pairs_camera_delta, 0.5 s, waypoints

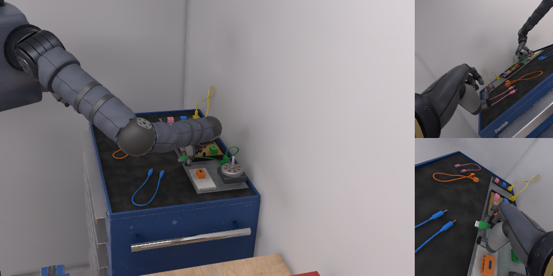R -73 78 1636, -23 84 49, -20 -54 82, 7, tips 18 31 106, 18 62 108, 6 44 64, -10 42 56, -22 41 51. L -473 -136 1811, 70 65 29, -71 61 35, 8, tips 17 -30 106, 18 -64 108, 6 -43 74, -10 -40 66, -21 -39 60. Base. Camera 841, 6 -89 -45

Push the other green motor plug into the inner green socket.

R: position x=+40 y=-51 z=+16 rotation rx=+5.1 ry=+20.0 rz=-22.9 grip=-7 thumb thumb_x=+0 thumb_y=+9 thumb_z=-4 index index_x=+2 index_y=-12 index_z=-6 middle middle_x=+0 middle_y=+1 middle_z=-1 ring ring_x=+0 ring_y=+0 ring_z=-1 little little_x=+0 little_y=+1 little_z=+0 | L: position x=+0 y=+0 z=+0 grip=+1 thumb thumb_x=+0 thumb_y=+0 thumb_z=+0 index index_x=+0 index_y=+0 index_z=+0 middle middle_x=+0 middle_y=+0 middle_z=+0 ring ring_x=+0 ring_y=+0 ring_z=+0 little little_x=+0 little_y=+0 little_z=+0 | base forward=+0 left=+0 turn_left=+0.0
